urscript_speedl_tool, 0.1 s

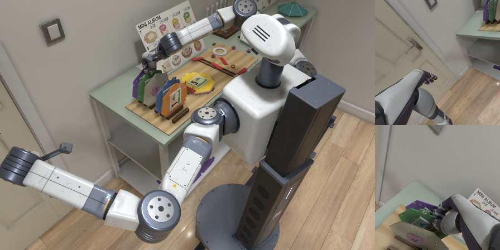R -161 748 1044, -8 99 7, -77 -10 63, 0, tips 15 42 123, 24 52 125, 6 52 125, -10 40 63, -21 39 57. L -410 702 447, 0 100 0, 58 0 -81, 96, tips 15 12 123, 21 -106 124, 4 -106 125, -13 -107 122, -28 -104 102. Base. Camera 925, 1 72 69, 100 -1 0

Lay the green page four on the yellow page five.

speedl(in_tool([0.000, 0.000, 0.000, 0.00, 0.00, 0.00]), a=5) # right
rq_move(255) # right
set_thumb([0.000, 0.000, 0.000]) # right
set_index([0.000, 0.000, 0.000]) # right
set_middle([-0.002, -0.012, -0.006]) # right
set_ring([0.001, -0.001, -0.017]) # right
set_little([0.000, 0.000, 0.000]) # right
speedl(in_tool([0.000, 0.000, 0.000, 0.00, 0.00, 0.00]), a=5) # left
rq_move(0) # left
set_thumb([0.000, 0.000, 0.000]) # left
set_index([0.000, 0.000, 0.000]) # left
set_middle([0.000, 0.000, 0.000]) # left
set_ring([0.000, 0.000, 0.000]) # left
set_little([0.000, 0.000, 0.000]) # left
set_base([0.000, 0.000, 0.00])
